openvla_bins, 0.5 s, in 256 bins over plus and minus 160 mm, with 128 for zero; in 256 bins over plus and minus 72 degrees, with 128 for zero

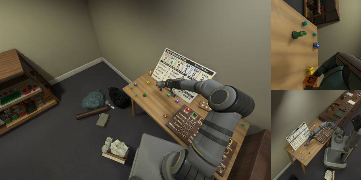R 201 -31 831, 16 12 98, -95 -26 19, 9, tips 13 24 104, 13 54 105, 6 37 54. Base. Camera 1483, 0 -61 -80

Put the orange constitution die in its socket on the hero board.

175 163 101 105 141 173 0 128 128 128 128 128 128 128 128 127 128 128 128
